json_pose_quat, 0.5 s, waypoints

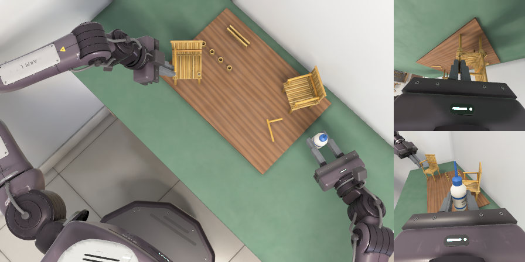R 581 -202 154, 48 83 -28, 87 -50 -1, 31. L 536 216 121, 32 -47 -82, 83 56 0, 5. Base. Camera 234 -62 1330, 17 10 -98, 55 -84 0
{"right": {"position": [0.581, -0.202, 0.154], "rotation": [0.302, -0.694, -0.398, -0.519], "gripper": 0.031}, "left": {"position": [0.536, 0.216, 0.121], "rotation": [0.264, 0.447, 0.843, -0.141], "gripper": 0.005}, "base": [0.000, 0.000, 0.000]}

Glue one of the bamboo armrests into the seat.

{"right": {"gripper": 0.027}, "left": {"position": [0.536, 0.216, 0.110], "rotation": [0.257, 0.452, 0.843, -0.139], "gripper": 0.000}}
